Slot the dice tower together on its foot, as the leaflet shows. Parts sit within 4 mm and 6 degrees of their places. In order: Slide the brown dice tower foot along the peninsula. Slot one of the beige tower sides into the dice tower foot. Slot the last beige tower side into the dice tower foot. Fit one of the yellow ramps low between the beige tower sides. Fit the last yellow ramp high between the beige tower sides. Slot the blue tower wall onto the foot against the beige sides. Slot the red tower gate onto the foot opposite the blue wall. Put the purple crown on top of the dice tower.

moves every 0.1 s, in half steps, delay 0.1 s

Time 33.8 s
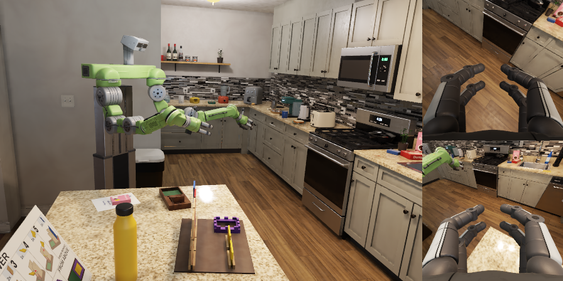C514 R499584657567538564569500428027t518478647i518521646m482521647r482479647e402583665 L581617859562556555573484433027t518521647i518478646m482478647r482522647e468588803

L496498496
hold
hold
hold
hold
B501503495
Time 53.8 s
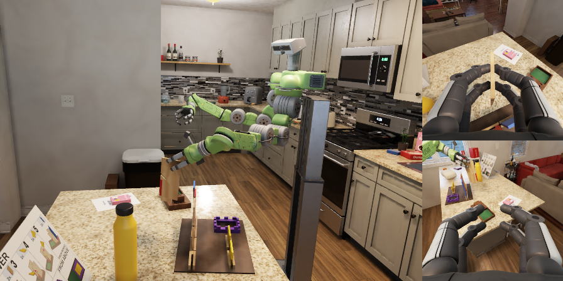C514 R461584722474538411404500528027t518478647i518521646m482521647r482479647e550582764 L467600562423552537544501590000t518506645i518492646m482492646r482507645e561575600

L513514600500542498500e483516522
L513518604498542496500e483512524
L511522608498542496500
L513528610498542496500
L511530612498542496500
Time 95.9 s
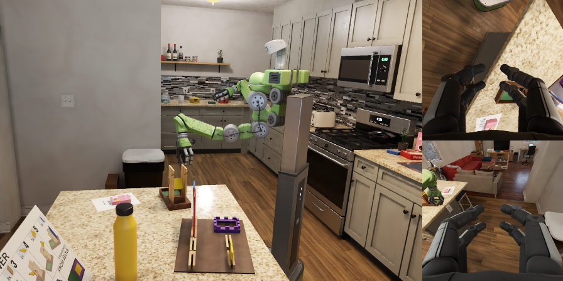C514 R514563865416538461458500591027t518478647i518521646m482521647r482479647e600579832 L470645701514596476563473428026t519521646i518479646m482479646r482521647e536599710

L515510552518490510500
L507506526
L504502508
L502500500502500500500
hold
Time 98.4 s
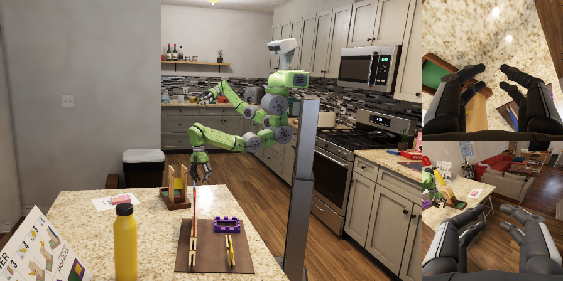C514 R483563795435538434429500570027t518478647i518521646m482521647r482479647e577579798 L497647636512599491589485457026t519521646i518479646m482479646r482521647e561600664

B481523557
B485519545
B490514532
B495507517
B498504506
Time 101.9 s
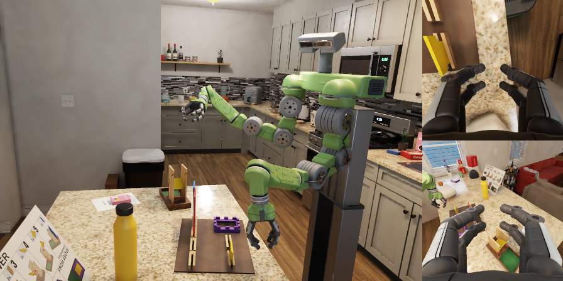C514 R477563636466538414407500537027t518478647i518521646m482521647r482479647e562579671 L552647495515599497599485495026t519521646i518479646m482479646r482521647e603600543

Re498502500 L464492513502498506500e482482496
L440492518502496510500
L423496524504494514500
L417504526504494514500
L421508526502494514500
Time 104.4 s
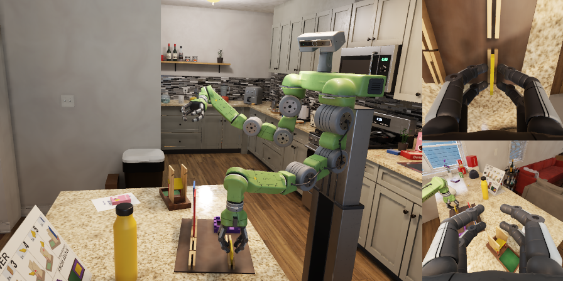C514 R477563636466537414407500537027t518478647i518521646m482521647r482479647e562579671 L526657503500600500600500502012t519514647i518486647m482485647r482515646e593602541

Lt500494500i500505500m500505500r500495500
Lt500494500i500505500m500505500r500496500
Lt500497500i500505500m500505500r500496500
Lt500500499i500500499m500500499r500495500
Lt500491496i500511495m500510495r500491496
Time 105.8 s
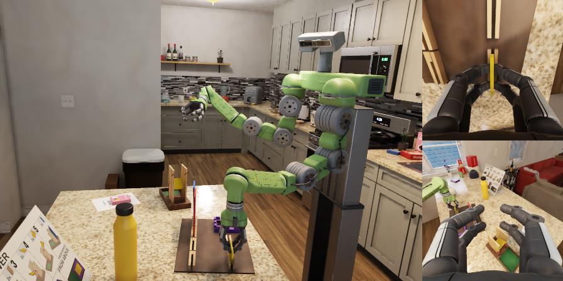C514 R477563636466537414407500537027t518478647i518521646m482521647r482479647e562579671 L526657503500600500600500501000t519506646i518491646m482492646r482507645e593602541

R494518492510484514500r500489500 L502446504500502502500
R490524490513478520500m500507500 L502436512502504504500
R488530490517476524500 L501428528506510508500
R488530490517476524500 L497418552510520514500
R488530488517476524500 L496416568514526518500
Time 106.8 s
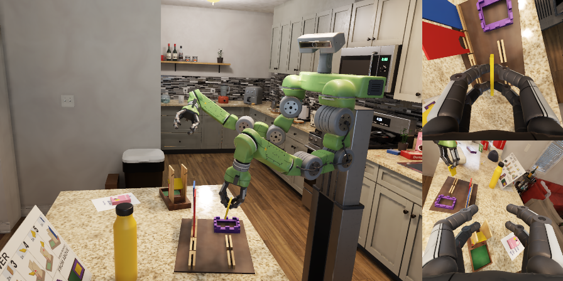C514 R471577631482550415408461496049t518467647i518532646m482532647r482467647e551578670 L524622524480597516594523475000t519506646i518491646m482492646r482507645e599592546

R488528488519474526500 L476440577517530520500
R490528488517476526500 L470450579517532520500
R490526488517476524500 L464458579515532522500
R492526488517474524500 L458470583515530522500
R492524488517472524500 L450480583517528522500
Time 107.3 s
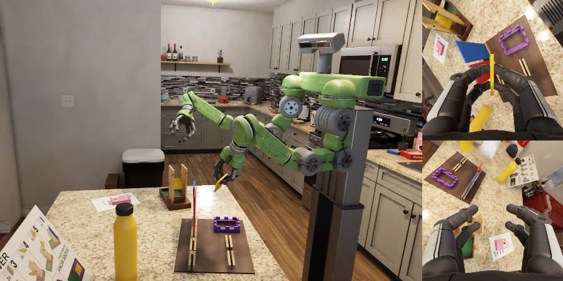C514 R468585628489560421423444469049t518467647i518532646m482532647r482467647e545578667 L516607545470589535578544455000t519506646i518491646m482492646r482507645e597589549

R492522490515472524500 L442492583517528522500
R492522492515472522500 L436502580515530522500
R494520492515472522500 L430510582515530522500
R496518492513470522500 L428516582515528522500
R496516494513470524500 L428518582515526522500
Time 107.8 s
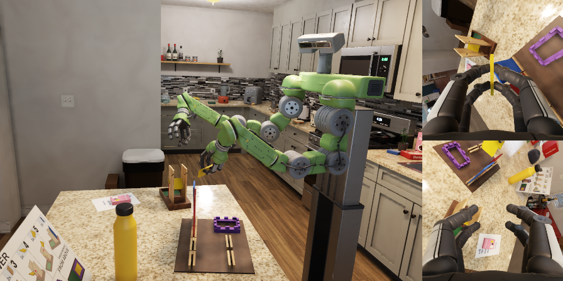C514 R465592626496570429451436441049t518467647i518532646m482532647r482467647e539577663 L498606569466575557552565445000t519506646i518491646m482492646r482507645e585594551

R498514494513470522500 L428518580515526524500
R500512496513470520500 L428518580515528524500
R500510496511468520500 L432520576513524520500
R502508496511468520500 L444524569512518516500
R502506496511466520500 L461528555508510512500
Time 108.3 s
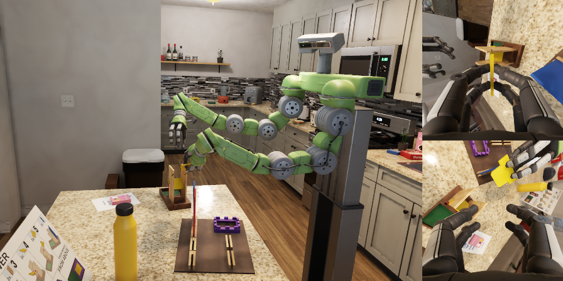C514 R464596625500576435479437425049t518467647i518532646m482532647r482467647e537575661 L481610589470562572527579444000t519506646i518491646m482492646r482507645e573595553

R504504498512466518500 L479530537504504506500
R506502500512466518500 L493522522
R508500498512466518500 L500510508
R508502498512466518500e496470488 Le496510500
R506502498512466518500e496466488
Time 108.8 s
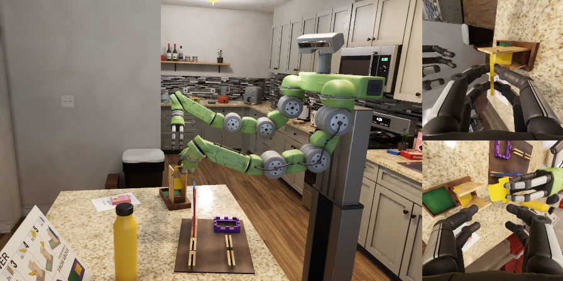C514 R464598625506584445517445418049t518467647i518532646m482532647r482467647e534571658 L474616598470558576521582446000t519506646i518491646m482492646r482507645e569596556

R504504498512466516500e496470488 Le496500500
R504504498512466516500
R504506500512466516500
R504506500510464514500
R506504498510464514500 L504498500
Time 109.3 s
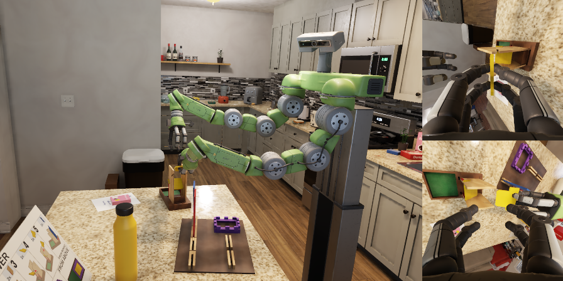C514 R464600625508589455547457423049t518467647i518532646m482532647r482467647e534567655 L474616598470558576521582446000t519506646i518491646m482492646r482507645e569597556

R506504498510464514500
R506506500512464514500 Lt499467476r500457465
R504506500512464512500
R504508498510464512500
R504508498510464512500
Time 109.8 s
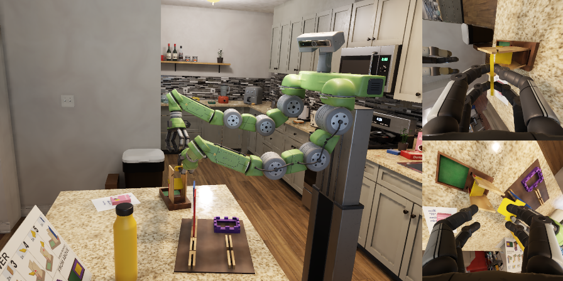C514 R464602625510594468577472442049t518467647i518532646m482532647r482467647e532567651 L474616598470558576521582446000t518506646i518491646m482492646r482507645e569597556

R504508498510464512500
R504506498510462510500
R506508500512462510500
R506508500512464510500
R506510498512464510500
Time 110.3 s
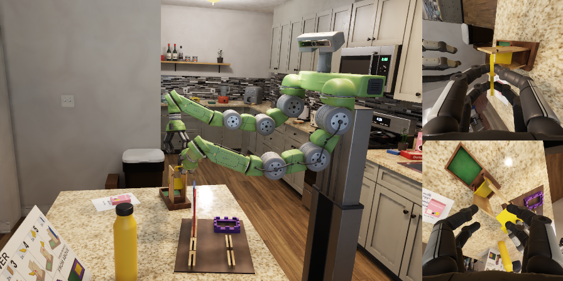C514 R464605625510598480594485469049t518467647i518532646m482532647r482467647e532568647 L474616598470558576521582446000t518506646i518491646m482492646r482507645e569597556

R504508498510462508500
R504510500510462508500
R504508500510462510500
R506510498512464510500
R506508498512464510500
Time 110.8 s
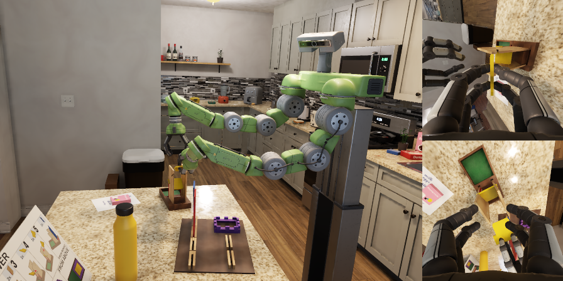C514 R464608625507599491600493499049t518467647i518532646m482532647r482467647e532570644 L474616598470558576521582446000t518506646i518491646m482492646r482507645e569597556

R506508498510464508500
R506510500510464508500
R504508500510468508500
R504506500508476506500
R504502500504484504500
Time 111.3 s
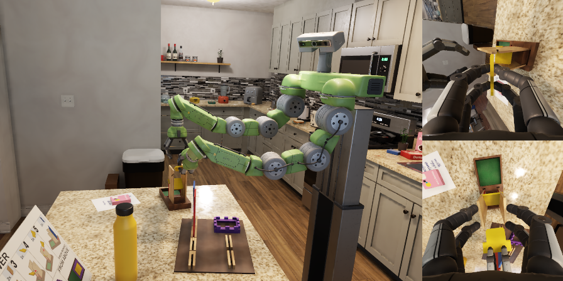C514 R464611626500600501595499530049t518467647i518532646m482532647r482467647e535576641 L474616598470558576521582446000t518506646i518491646m482492646r482507645e569597556

hold
hold
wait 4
R506498500
R506498498
L504498498
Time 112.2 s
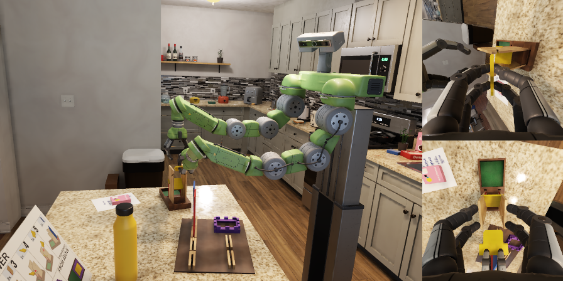C514 R464611625498600503593500537049t518467647i518532646m482532647r482467647e535577640 L474616598470558576521582446000t518506646i518491646m482492646r482507645e569597556

hold
R506496500 L504498500
hold
R506500500
R504516502
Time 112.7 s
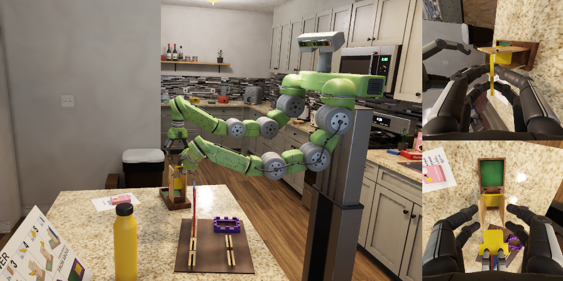C514 R464611625498600503593500537049t518467647i518532646m482532647r482467647e535577640 L475616598470558576521582446000t518506646i518491646m482492646r482507645e569597556

R504530502e502514500 Le496500500
R504534504e504514502
R504530502e504514500
R504522502e498510500
R504514500e498504500
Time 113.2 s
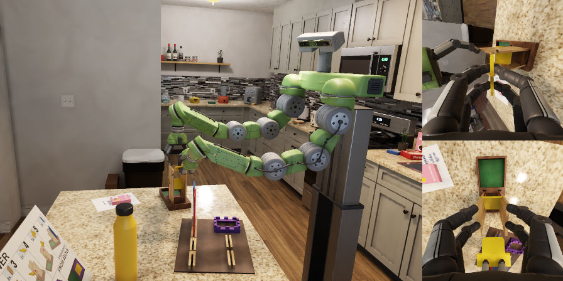C514 R464619626499600503593500536049t518467647i518532646m482532647r482467647e536581641 L475616598470558576521582446000t518506646i518491646m482492646r482507645e569597556

R504510500e498500500
R504508500e498500498
R504508502502502500500e498498500 Le496498500
hold
hold
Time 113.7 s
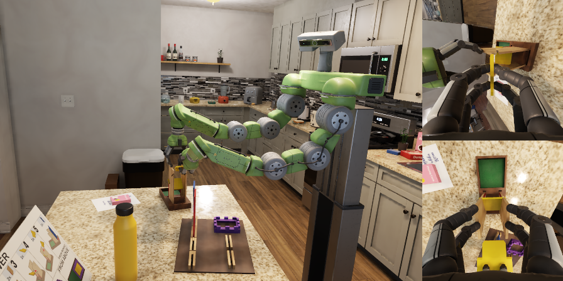C514 R464620626498600503593500536049t518467647i518532646m482532646r482468646e537581641 L475616598470558576521582446000t518506646i518491646m482492646r482507645e569597556

R504506500500500500500m500502500 Lt500467477i500547461m500544465r500457464
hold
Rm500502501
hold
L502500500500502502500
L500504502
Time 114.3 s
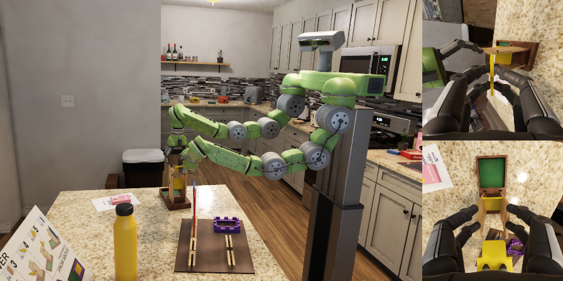C514 R464620626498600503593501536049t518467647i518532646m482532646r482468646e537581641 L475616598470558576521582446000t519506646i518491646m482492646r482507645e569597556

Rr500499501 L498506502502502502500
L496506504502504502500
L496508506
Rm500502501 L496512512
L496516516500500502500
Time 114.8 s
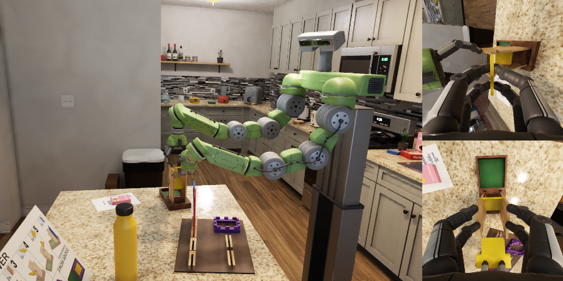C514 R464620626498600503593501536049t518467647i518532646m482532646r482468647e537581641 L474617599471556577518582446000t519506646i518491646m482492646r482507645e567597556

L496516518
L496518516
L496520514
L498520512
Rm500502501 L498518510
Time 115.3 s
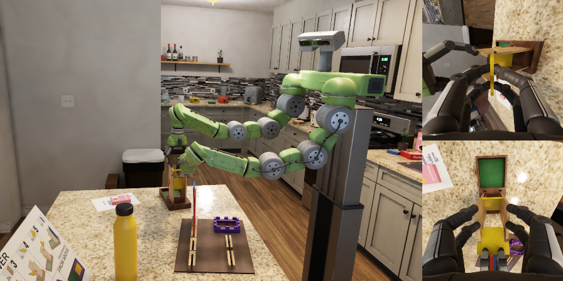C514 R464620626498600503593501536049t518467647i518532646m482532646r482468647e537581641 L472622603471556577517583446000t519506646i518491646m482492646r482507645e567598558

L500510506
hold
L502500500
Rm500502502
hold
Rr500498500
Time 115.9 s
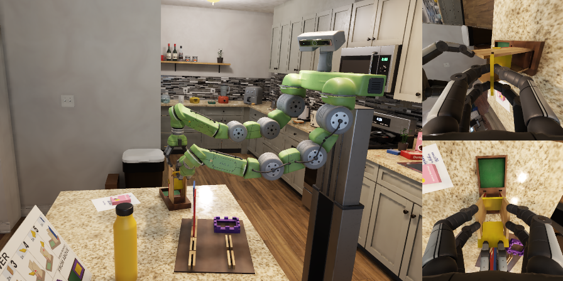C514 R464620626498600503593501536049t518467647i518532646m482533647r482468647e537581641 L471625605471556577517583446000t519506646i518491646m482492646r482507645e567598559

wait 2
Rr500501500
Rm500503501
L502500502
L502500504500500498500
L502500504
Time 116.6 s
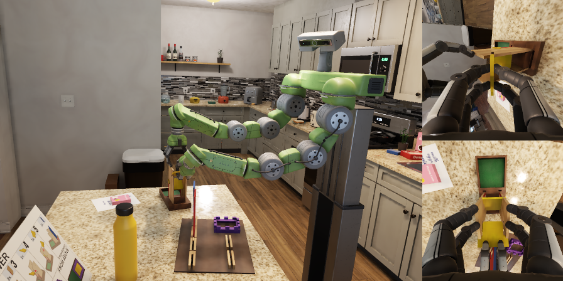C514 R464620626499600503593500536049t518467647i518532646m482533647r482467647e537580641 L471625605471556577517583446000t519506646i518491646m482492646r482507645e567598559

Rm500502500 L500500504
L500502504
Rr500501499 L500502504
L502504506
L502504506
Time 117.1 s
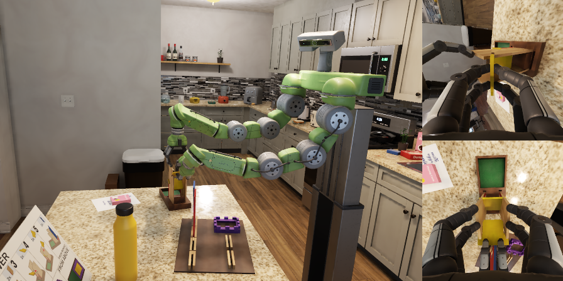C514 R464620626498600503593500536049t518467647i518532646m482533646r482468646e537581641 L471626606471557577518582446000t519506646i518491646m482492646r482507645e566598559

L500504506
L500504504
L500504504
L502502504
Rr500499501 L502504506
